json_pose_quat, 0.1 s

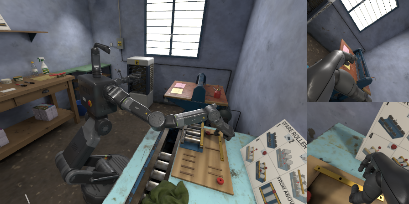R 408 -812 87, 23 12 -97, 44 -90 -1, 23, tips 16 18 107, 18 68 108, 6 44 74, -10 41 66, -22 39 60. L 522 142 259, 65 -75 10, -76 -65 4, 96, tips 15 12 123, 21 -106 124, 4 -106 125, -13 -107 122, -28 -104 102. Base. Camera -423 -1007 651, 65 64 -42, 71 -71 3
{"right": {"position": [0.408, -0.812, 0.087], "rotation": [0.033, -0.966, -0.224, -0.126], "gripper": 0.023, "thumb": [0.016, 0.018, 0.107], "index": [0.018, 0.068, 0.108], "middle": [0.006, 0.044, 0.074], "ring": [-0.010, 0.041, 0.066], "little": [-0.022, 0.039, 0.060]}, "left": {"position": [0.522, 0.142, 0.259], "rotation": [0.322, 0.616, -0.266, 0.667], "gripper": 0.096, "thumb": [0.015, 0.012, 0.123], "index": [0.021, -0.106, 0.124], "middle": [0.004, -0.106, 0.125], "ring": [-0.013, -0.107, 0.122], "little": [-0.028, -0.104, 0.102]}, "base": [0.000, 0.000, 0.000]}

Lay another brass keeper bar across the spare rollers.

{"right": {"position": [0.408, -0.813, 0.078], "rotation": [0.028, -0.966, -0.223, -0.125], "gripper": 0.017, "thumb": [0.017, 0.023, 0.106], "index": [0.017, 0.066, 0.107], "ring": [-0.010, 0.040, 0.066]}, "left": {"position": [0.522, 0.143, 0.259], "rotation": [0.321, 0.616, -0.267, 0.668]}}
